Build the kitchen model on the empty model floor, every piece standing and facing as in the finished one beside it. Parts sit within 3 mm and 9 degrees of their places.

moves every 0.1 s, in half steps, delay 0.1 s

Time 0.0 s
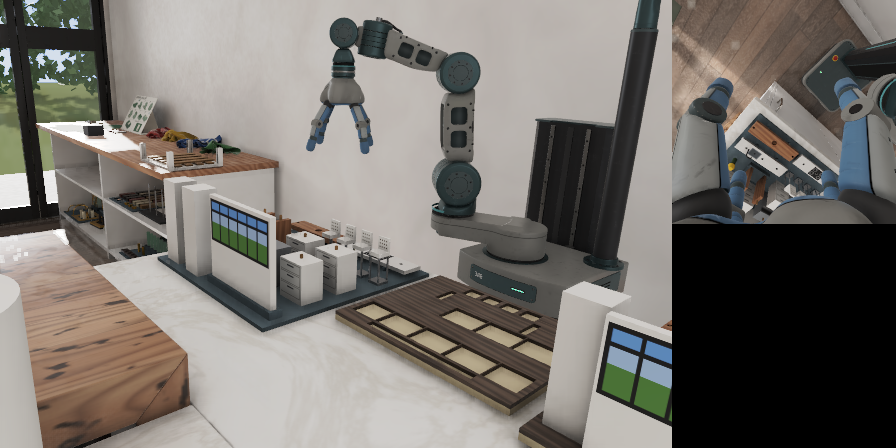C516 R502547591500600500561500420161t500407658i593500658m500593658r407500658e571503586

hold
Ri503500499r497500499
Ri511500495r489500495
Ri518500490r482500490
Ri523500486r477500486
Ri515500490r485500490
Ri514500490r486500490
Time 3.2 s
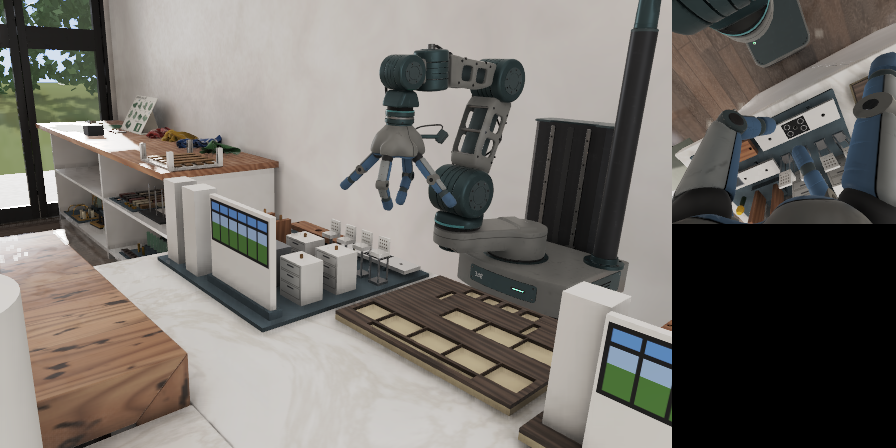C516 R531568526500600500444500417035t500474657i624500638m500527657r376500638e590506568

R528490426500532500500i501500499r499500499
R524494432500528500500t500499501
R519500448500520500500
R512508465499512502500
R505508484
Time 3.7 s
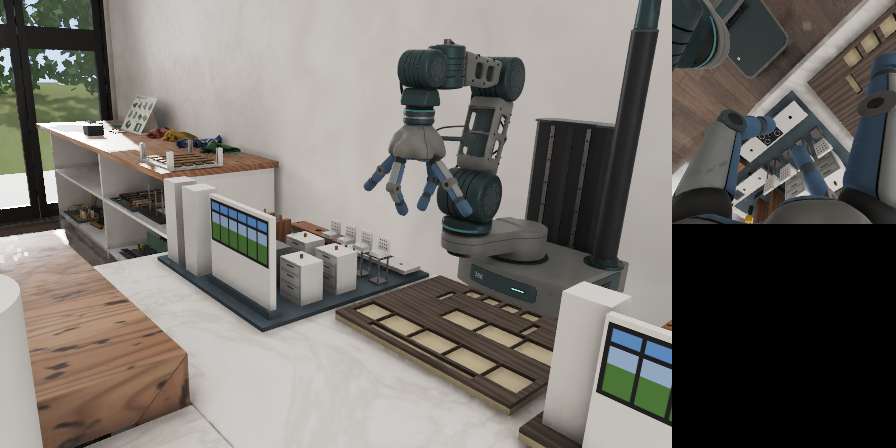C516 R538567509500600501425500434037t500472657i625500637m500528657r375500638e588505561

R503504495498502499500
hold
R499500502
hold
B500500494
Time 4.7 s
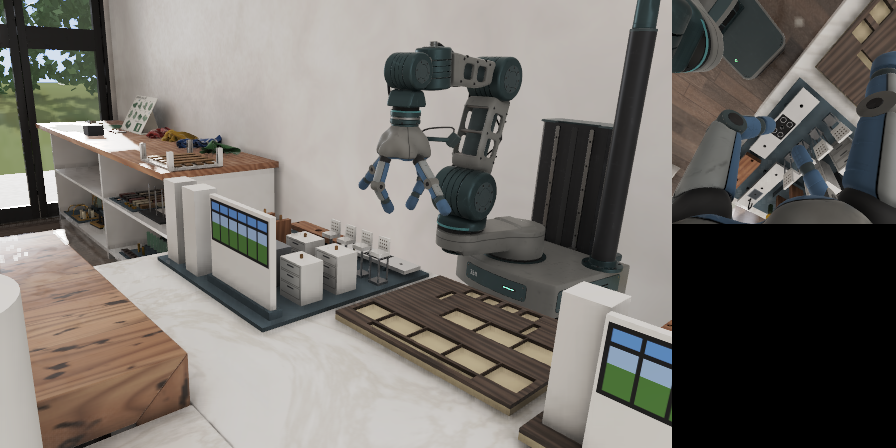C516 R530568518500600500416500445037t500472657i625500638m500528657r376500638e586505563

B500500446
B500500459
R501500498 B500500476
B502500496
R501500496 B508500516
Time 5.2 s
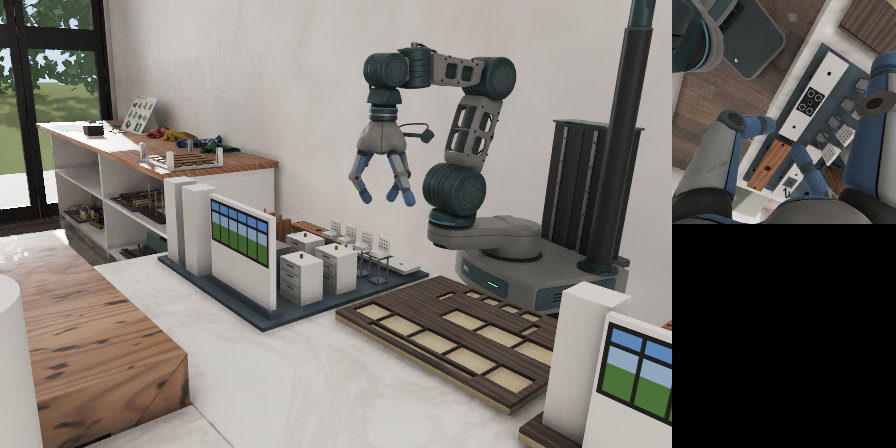C516 R522568534500600500409500459037t500472657i625500638m500528657r375500638e585505570

B517501535
B526501550
R499500496 B532502559
R501500498500498500500 B534502563
R501500498 B534502563
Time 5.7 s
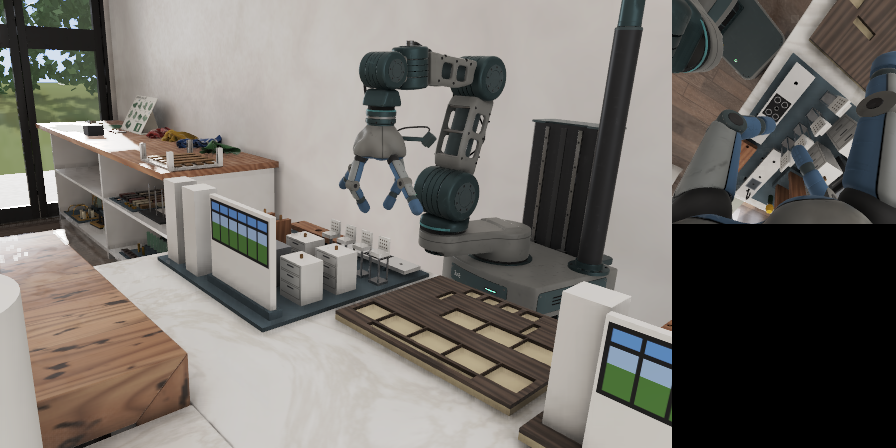C516 R520568512500600500417500444037t500472657i624500638m500528657r375500638e577505560

B530502555
B524501544
B516501527
R501498503 B507500511
R499498504
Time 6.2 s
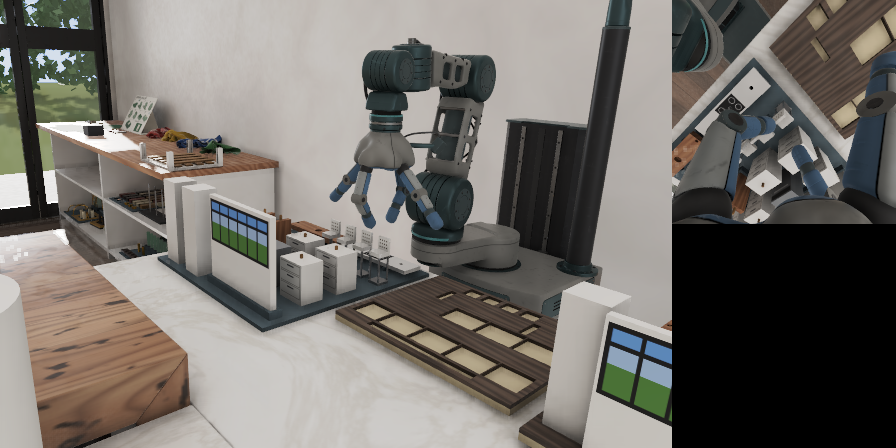C516 R520568489500600500428500431037t500472657i624500638m500528657r375500638e567505545

R499498504500502500500
hold
hold
hold
hold
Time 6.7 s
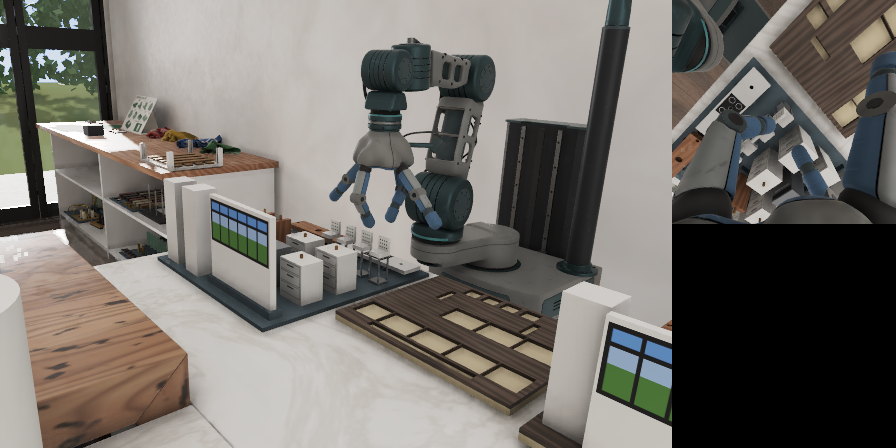C516 R520568490500600500427500432037t500472657i624500638m500528657r375500638e567505545

R502520501
R504540501
R504558501
R502564501
R500556500
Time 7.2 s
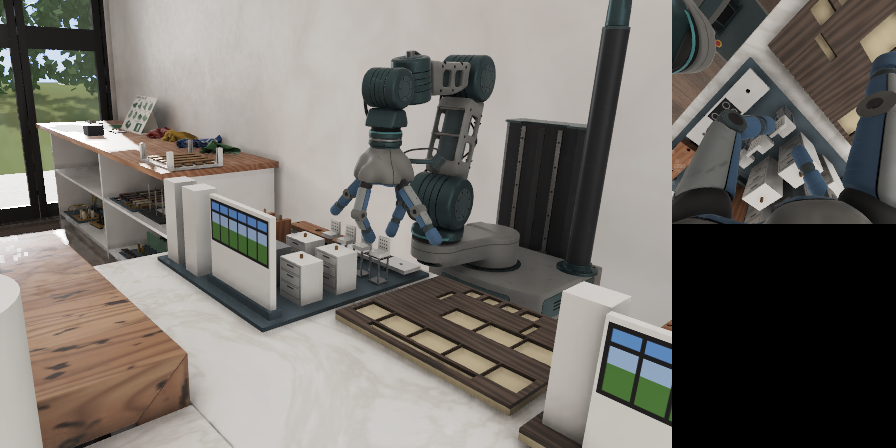C516 R520577490500600500427500432037t500472657i624500638m500528657r375500638e567505545

R500540500
R500520500
hold
hold
hold
R500500500
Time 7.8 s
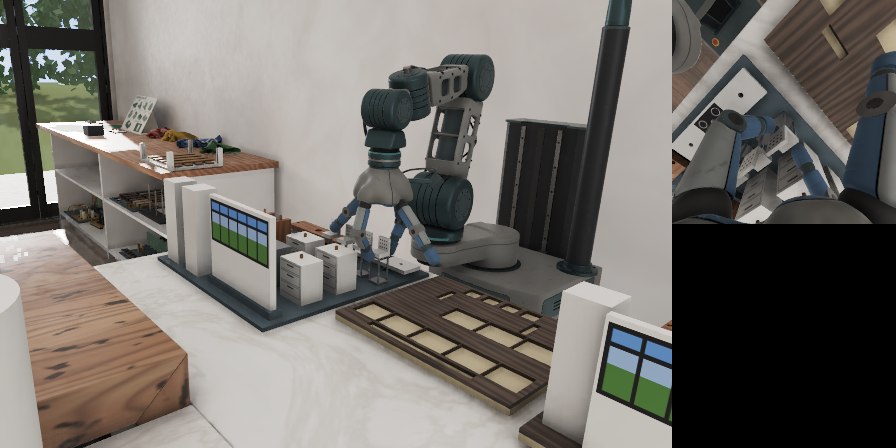C516 R520584490500600500427500432037t500472657i624500638m500528657r376500638e566505544

Rt500505500m500495500
hold
Rt500505500
Rt500505500m500495500
Rt500505500m500495500
Rt500501500m500499500
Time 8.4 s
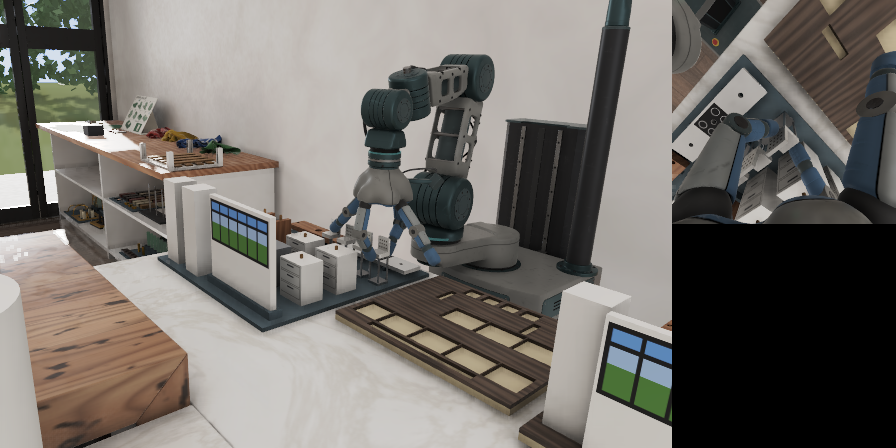C516 R520584490500600500427500432026t500478658i624500638m500523658r376500638e566505544

Rt500502498i497500503m500497498r503500503
Ri495500505r505500505
R500492500t500504499m500494498
R503476500
R514460490
R529450479
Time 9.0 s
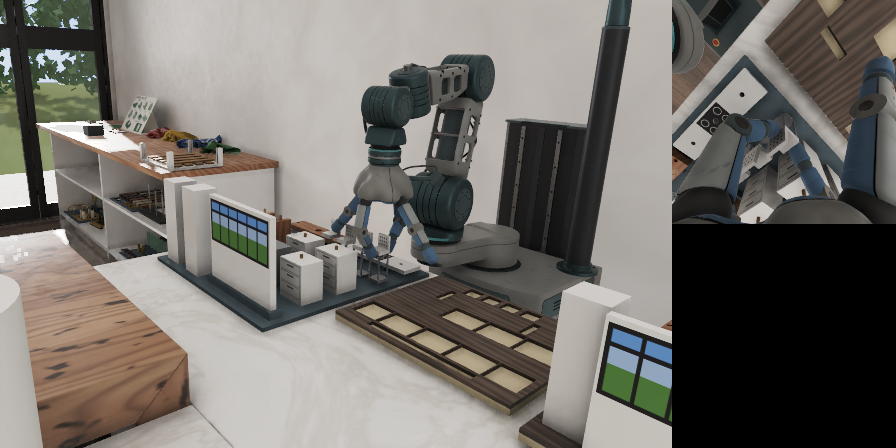C516 R520582490500600500427500432025t500479658i620500642m500522658r380500642e567505545

R550452467
R573466459
R589484460
R600502470
R599514477
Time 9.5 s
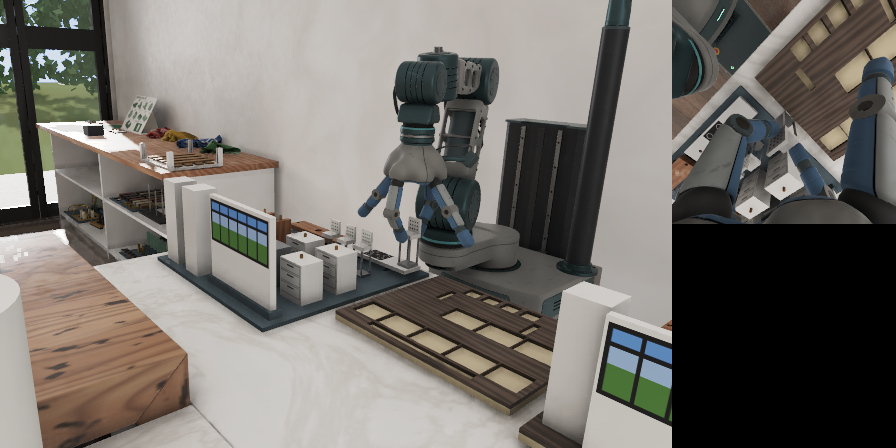C516 R536572482500600500427500432025t500479658i619500642m500522658r381500642e571507545

R595520479
R582522477
R565522477
R544524482
R525524488
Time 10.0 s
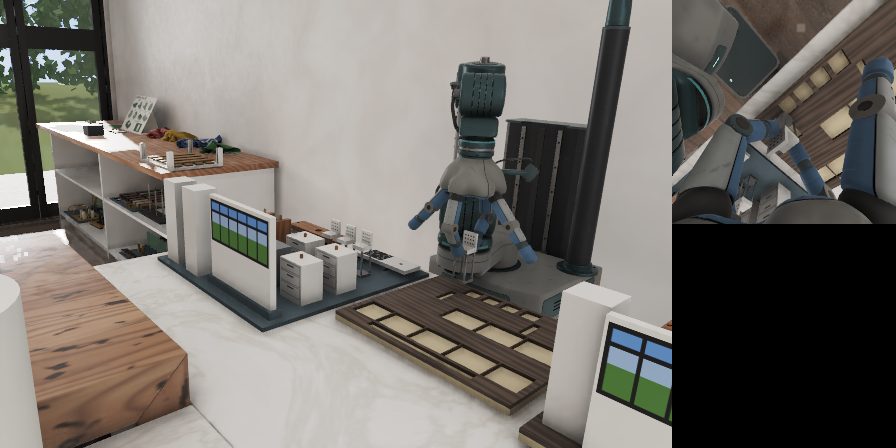C516 R559577476500600500427500432025t500479658i619500642m500522658r381500642e574510546

R512518496
hold
hold
R498500499
hold
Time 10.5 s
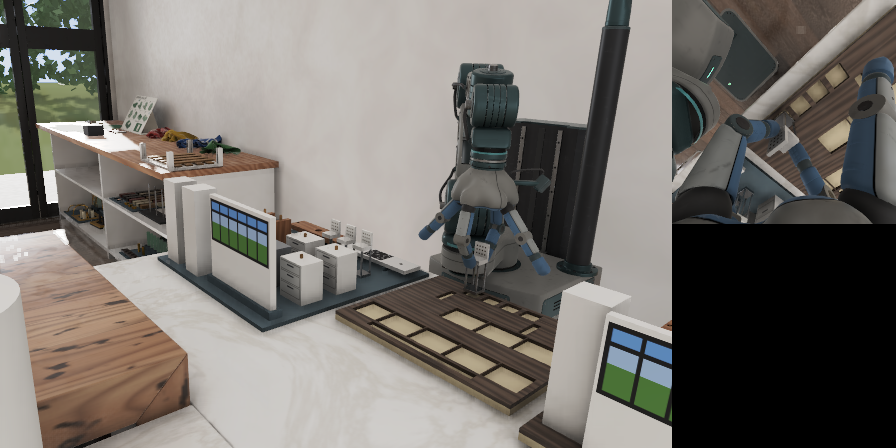C516 R562580474500600500427500432025t500479658i619500642m500522658r381500642e574509545

hold
R500502500500502500500
R500504500
R500508500
R500510500
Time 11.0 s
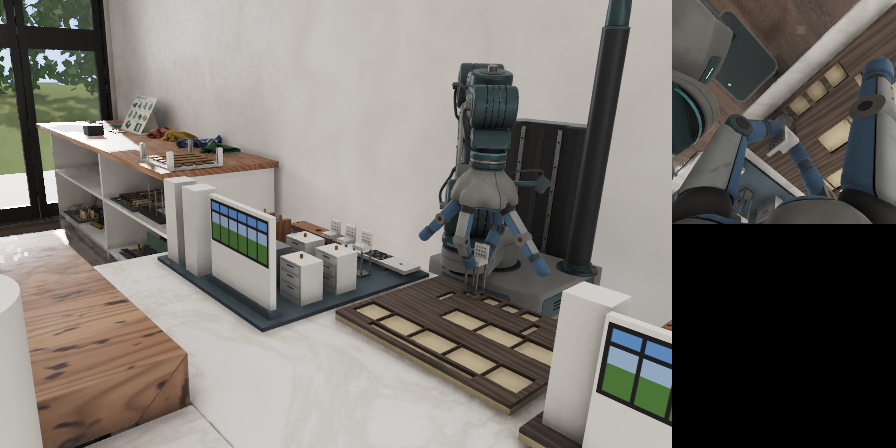C516 R562581474500600500426500432025t500479658i619500642m500522658r381500642e574509545

R500510500
R500506500
R500506500
hold
hold
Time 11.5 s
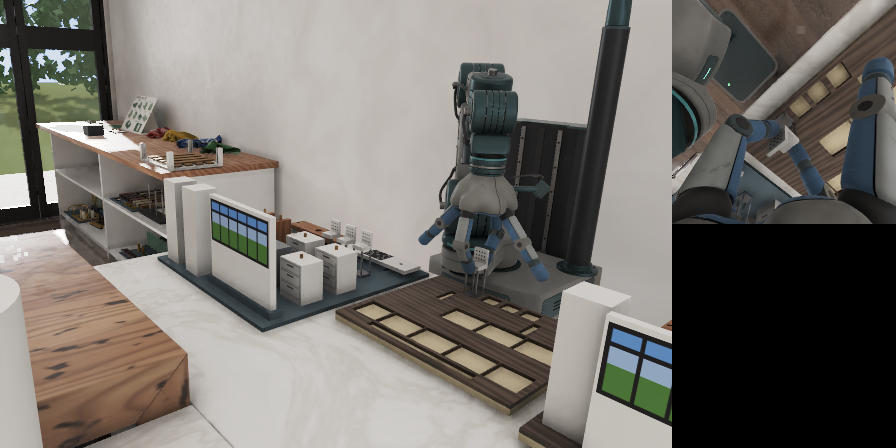C516 R562583474500600500426500432024t500479658i619500642m500522658r381500642e574509545

hold
Rt500502499m500497499
Rt500501500m500501500
Rt500498500m500502500
Rt500495500m500504500
Rt500492499i501500499m500506499r499500499
Ri503500497m500504499r497500497
Rt500497500i504500497r496500497
hold
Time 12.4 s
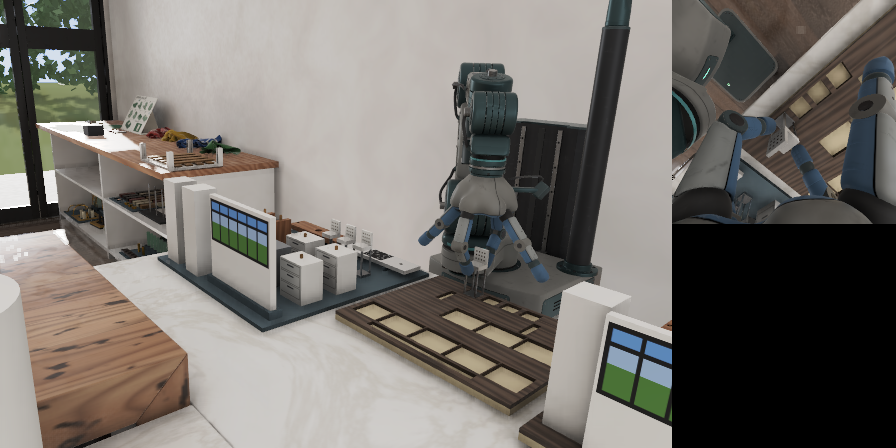C516 R562583474500600500427500432035t500473658i620500642m500527658r380500642e574509545

Rt500501500i502500498r498500498
hold
Ri501500499r499500499
Ri501500499r499500499
hold
R500490503
R502474504
R497454508
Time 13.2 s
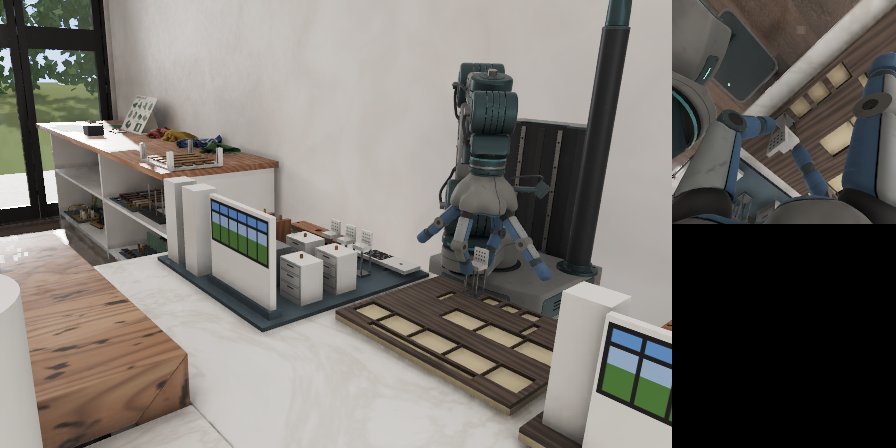C516 R562583474500600500427500432038t500472657i624500638m500528657r376500638e574509545

R486438512
R465438519500502500500
R438452525
R414472528
R399490529
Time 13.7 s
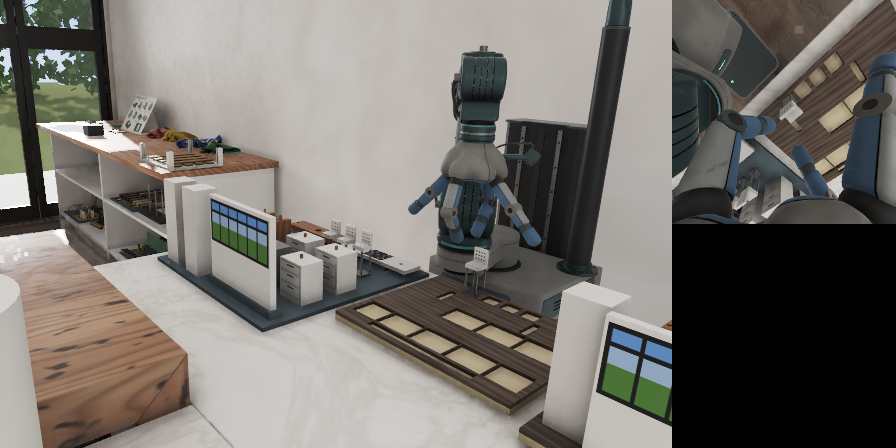C516 R555569478500600499426500433038t500472657i624500638m500528657r376500638e575510548

R397500535500502500500
R403504547500504500500
R410506559
R412508565500502503500
R414508567500504503500
